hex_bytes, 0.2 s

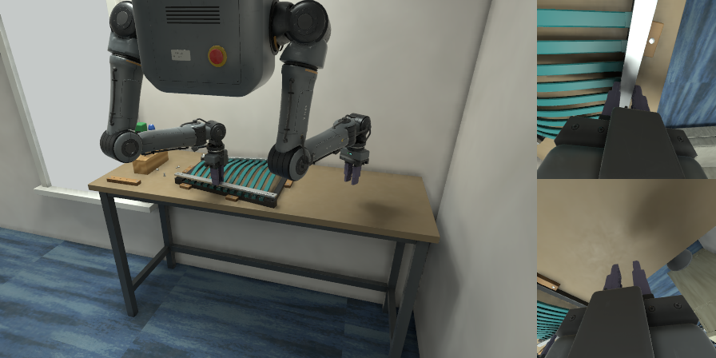R 308 528 1124, 0 100 0, 60 0 -80, 23. L -202 585 1231, 0 100 0, -44 0 -90, 24. Base. Camera 641, 0 42 91, 100 0 0

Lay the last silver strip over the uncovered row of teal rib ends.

800800800800800800BFF7FC806853800800800FFF800800800
